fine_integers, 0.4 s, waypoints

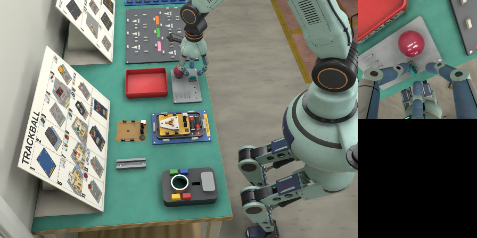R 375 -175 50, -1 0 -100, -79 -61 0, 33, tips 0 -25 147, 21 13 147, -21 12 147. Base. Camera 385 809 972, 3 -63 -78, -100 -5 1
37459,-17474,4975,-28151,13917,121,3341,0,-2476,14673,2146,1255,14677,-2109,1247,14684,0,0,0

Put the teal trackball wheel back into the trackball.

37479,-17488,2989,-28198,13819,96,3361,0,-2480,14678,2160,1274,14686,-2135,1272,14696,1,2,1
